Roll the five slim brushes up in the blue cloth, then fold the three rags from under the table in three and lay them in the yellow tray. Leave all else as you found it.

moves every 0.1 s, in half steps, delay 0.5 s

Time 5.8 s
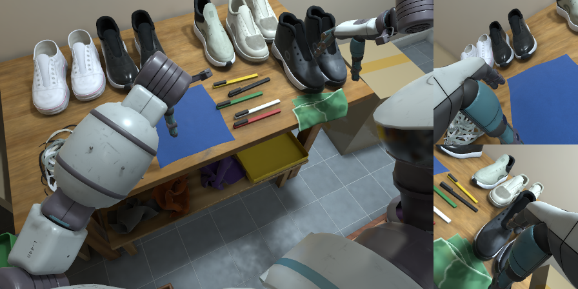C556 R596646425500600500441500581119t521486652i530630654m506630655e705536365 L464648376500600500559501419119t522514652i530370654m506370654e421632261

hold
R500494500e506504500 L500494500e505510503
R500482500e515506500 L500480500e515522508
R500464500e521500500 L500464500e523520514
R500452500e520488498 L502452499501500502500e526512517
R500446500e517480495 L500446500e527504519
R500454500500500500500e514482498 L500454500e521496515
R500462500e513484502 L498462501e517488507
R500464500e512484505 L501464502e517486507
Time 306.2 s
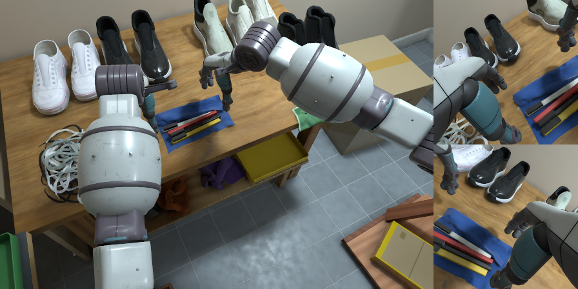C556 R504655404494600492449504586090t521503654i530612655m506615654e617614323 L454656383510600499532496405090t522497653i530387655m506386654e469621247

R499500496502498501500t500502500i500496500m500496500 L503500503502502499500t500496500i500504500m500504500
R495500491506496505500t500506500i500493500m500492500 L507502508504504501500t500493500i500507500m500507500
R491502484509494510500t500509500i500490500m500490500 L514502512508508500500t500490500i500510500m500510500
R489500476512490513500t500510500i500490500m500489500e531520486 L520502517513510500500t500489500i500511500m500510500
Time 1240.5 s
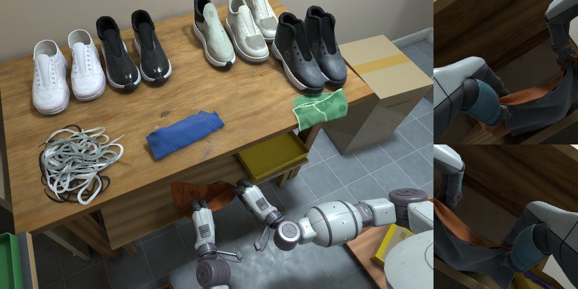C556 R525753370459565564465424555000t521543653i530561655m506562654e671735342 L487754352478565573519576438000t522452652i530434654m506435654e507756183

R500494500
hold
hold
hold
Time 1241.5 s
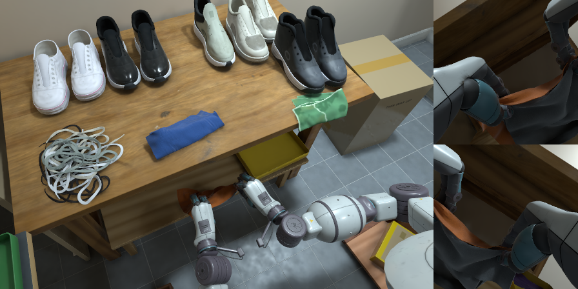C556 R525742369459567563464425556000t521543653i530561655m506562654e670732345 L488743352478567571519574436000t522452652i530434654m506435654e498752184

R486500531506500507500e492496507 L484498530507500504500
R484504530507500504500 L484502532509500503500
R484506530507500504500 L486506531509500502500
R486508529508500506500 L486508531509500502500
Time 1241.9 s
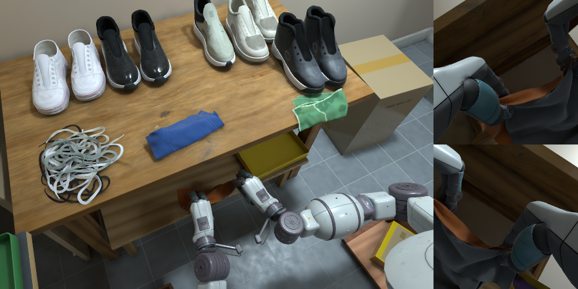C556 R523741373459564564465423554000t521543653i530561655m506562654e669732346 L486742355478564574518577439000t522452652i530434654m506435654e499753186

R486508531508500506500 L486508529509500503500
R486512531507500504500e491496505 L486512529509500503500
R486512529506500505500 L486514529507500502500
R486514529506498505500 L486514529507500502500
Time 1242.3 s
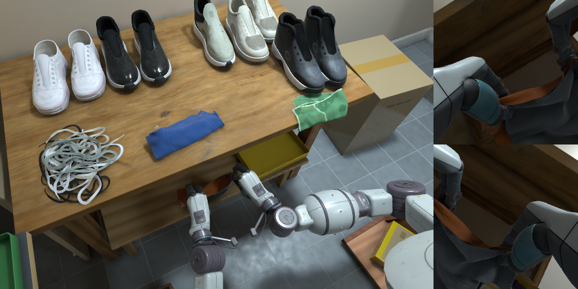C556 R520741380456559568468419549000t521543653i530561655m506562654e667731348 L482742363477559577517581444000t522452652i530434654m506435654e502757194

R487518527505498503500 L486516529507498502500
R488518529505500503500 L486518529507498502500
R487518527506500505500e484502503 L488518529505500503500
R487520527506500505500 L487520527504500501500
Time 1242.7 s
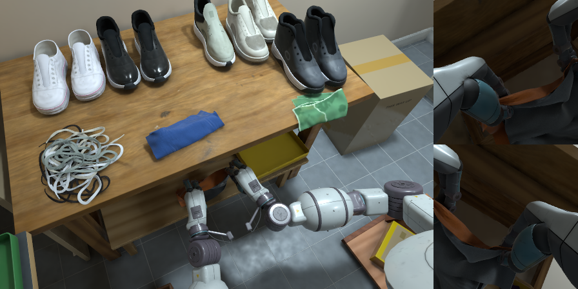C556 R517742386455554571471416545000t521543653i530562655m506562654e665732348 L480744369476554581515584448000t522452652i530434654m506435654e507760199

R487520527505500503500 L487520525504500501500
R487522525 L487520525504500501500
R488522524 L488520524
R488524524 L488524524
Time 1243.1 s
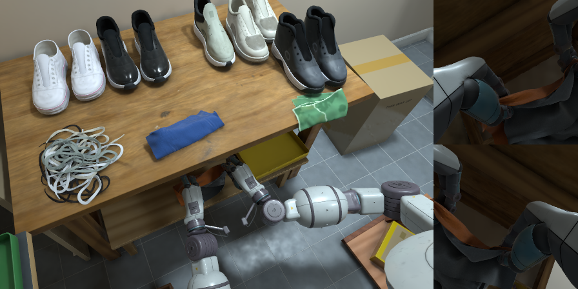C556 R514746393453550573473413542000t521543653i530562655m506562654e663732348 L477747375475550583514587453000t522452652i530434654m506435654e513763206

R490522522e484498503 L488524522
R493518517e487498504 L491520517
R495512512e490498503 L495512512
R497508505 L497506505
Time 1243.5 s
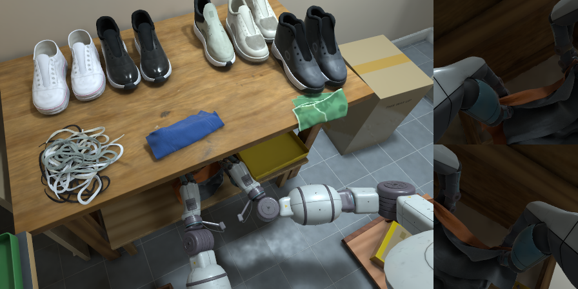C556 R511751399452547574474412540000t521543653i530562655m506562654e659733348 L474752382475547585514588455000t522452652i530434654m506435654e517765214

R499502502
L500500500
hold
hold
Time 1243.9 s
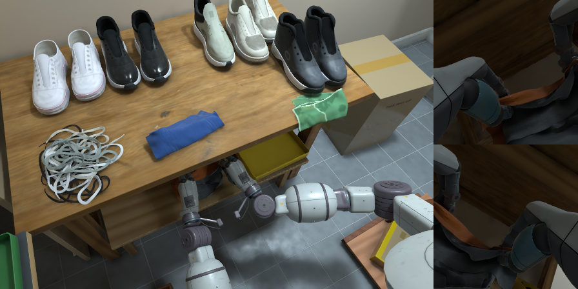C556 R510755403452547574474412540000t521543653i530562655m506562654e656733348 L472756386475547585514588455000t522452652i530434654m506435654e519765219

R501504498 L501504498498500501500
R502510493498500499500 L503510495
R505516490 L504514493496500499500
R507516488497500497500 L503518491495500497500
R506520486495500497500 L505518488495500497500
R506520486495500497500 L509518487
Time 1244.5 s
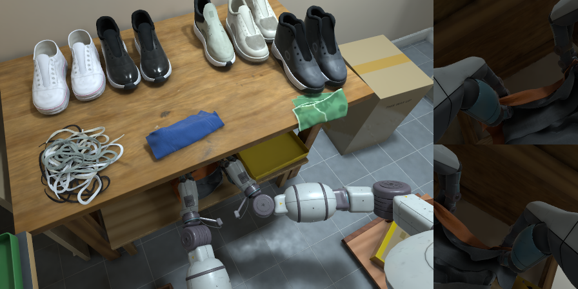C556 R509755403452547574474412540000t521543653i530562655m506562654e656733348 L472756386474547584514588455000t522452652i530434654m506435654e518765219

R508520485 L509516487496500499500
R508516485498500499500 L507516488496500499500
R505512488498500499500 L503512491
R502508491498500499500e501498502 L502510493498500499500
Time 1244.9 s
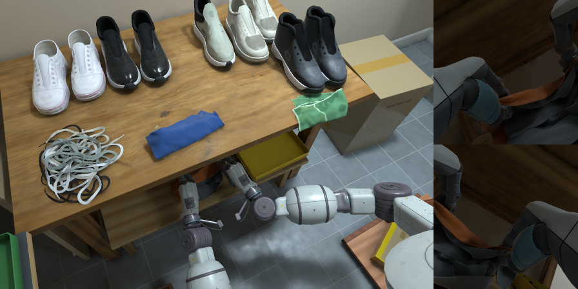C556 R510758401453549573473413541000t521543653i530562655m506562654e657734347 L472759384475550583515587452000t522452652i530434654m506435654e518765217

R501506496 L501506496
L501502498
hold
hold
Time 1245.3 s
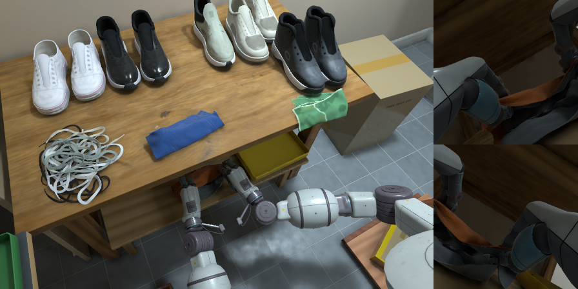C556 R512762398454552572472415544000t521543653i530562655m506562654e658736345 L474763381475552582515585450000t522452652i530434654m506435654e519765213

hold
hold
R501502496498500499500 L501502498
R502504493 L500504494498500499500
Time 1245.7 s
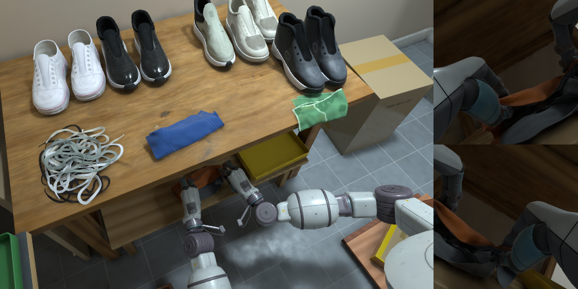C556 R512763397454553571471415544000t521543653i530562655m506562654e658735345 L474764380475553581515585449000t522452652i530434654m506435654e518765213

R505506488498500499500 L502508491496500499500
R504508486497500497500 L503508489496500499500
R504510486495500497500 L505510488496500499500
R504510486495500497500 L503508489496500499500
R504512486495500497500 L503508489495500497500
R504512486494500495500 L502510487495500497500
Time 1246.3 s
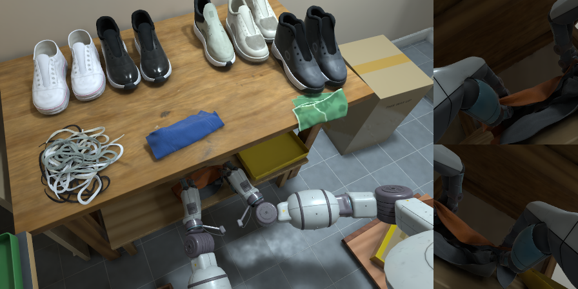C556 R512764396454554571471416545000t521543653i530562655m506562654e658735345 L475764380476554581516584449000t522452652i530434654m506435654e518765212

R504510486494500495500 L502512487493500498500
R502510487494500495500 L503512489493500498500
R502512487494500495500e501498502 L501510489493500498500
R503512489494500495500 L501510489493500498500
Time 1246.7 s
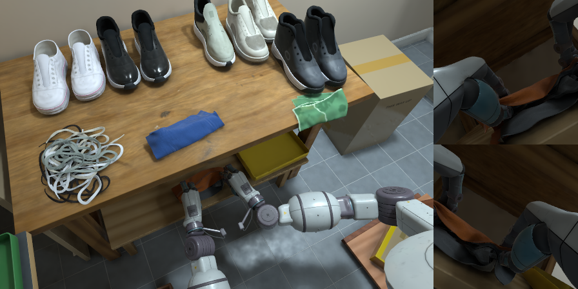C556 R513766393455557569469418548000t521543653i530562655m506562654e660737344 L475767377476557579516582446000t522452652i530434654m506435654e515764208

R502510493495500497500 L500508494493500498500
R500508494495500497500 L501506496
L499502498498502499500
hold
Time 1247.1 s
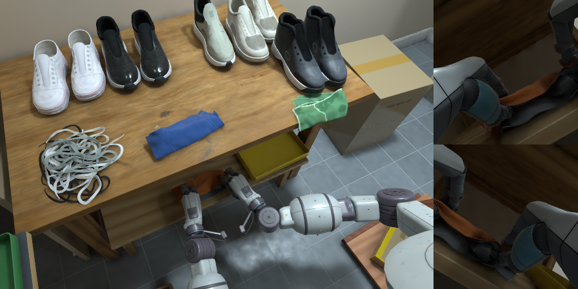C556 R514768390457561567467420551000t521543653i530562655m506562654e660737343 L476769375477560576518580442000t522452652i530434654m506435654e513763206

hold
hold
hold
hold
